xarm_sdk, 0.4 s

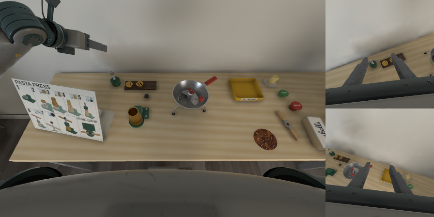R 418 -486 589, 78 23 -58, 23 -97 -7, 60. L 616 276 394, 69 -16 -70, -23 -97 0, 72. Base. Head 0 60. Camera 120 -2 751, 50 0 -87, 0 -100 0
right.set_servo_cartesian([418.0, -485.7, 588.9, -173.4, -54.0, 8.3])
right.set_gripper_position(395)
left.set_servo_cartesian([616.2, 275.8, 394.1, -179.9, -45.3, -13.5])
left.set_gripper_position(477)
base.move(0.0, 0.0, 0.0)
head.move(0.0, 60.0)

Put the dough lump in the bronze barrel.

right.set_servo_cartesian([475.3, -556.2, 490.3, -174.7, -50.4, 1.4])
right.set_gripper_position(396)
left.set_servo_cartesian([616.1, 276.1, 394.1, -179.9, -45.3, -13.5])
base.move(-0.1, -0.2, 0.0)
head.move(0.1, 59.9)
